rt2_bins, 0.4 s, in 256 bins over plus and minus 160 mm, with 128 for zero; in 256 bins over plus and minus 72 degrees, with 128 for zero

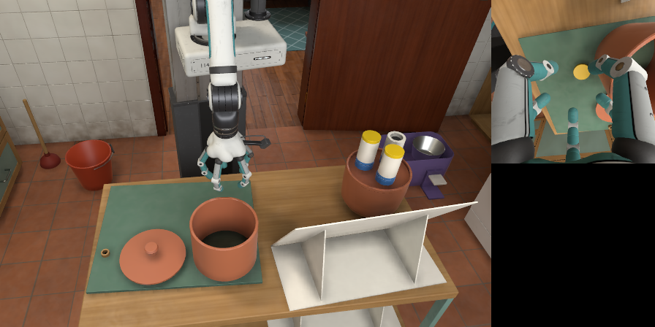R 499 -66 164, 0 1 -100, 28 -96 -1, 77, tips 0 -47 146, 44 -14 146, 27 38 147, -27 37 146, -44 -14 147. Base. Camera 1265 -246 922, -71 21 -67, 28 96 1

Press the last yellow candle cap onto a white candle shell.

0 126 103 105 128 128 127 131 128 128 128 128 128 128 128 128 128 128 128 128 128 128 128 128 128 128
